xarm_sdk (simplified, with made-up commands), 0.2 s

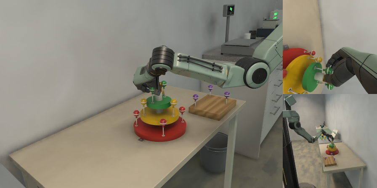R 523 472 216, 30 -68 -67, 91 41 0, 22, tips 19 35 148, 31 76 150, 8 76 150, -13 51 67. Camera -224 1068 547, 76 -55 -35, -60 -80 -6
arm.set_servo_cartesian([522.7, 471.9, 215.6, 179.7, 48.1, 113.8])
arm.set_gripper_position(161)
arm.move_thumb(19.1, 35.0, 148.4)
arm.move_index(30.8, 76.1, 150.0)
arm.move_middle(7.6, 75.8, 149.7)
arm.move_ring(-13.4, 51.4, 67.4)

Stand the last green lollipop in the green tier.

arm.set_servo_cartesian([522.7, 471.8, 215.7, 179.8, 48.1, 113.8])
arm.set_gripper_position(176)
arm.move_thumb(19.1, 34.8, 148.4)
arm.move_index(30.5, 76.9, 150.1)
arm.move_middle(7.6, 77.3, 149.8)
arm.move_ring(-13.4, 50.8, 67.7)
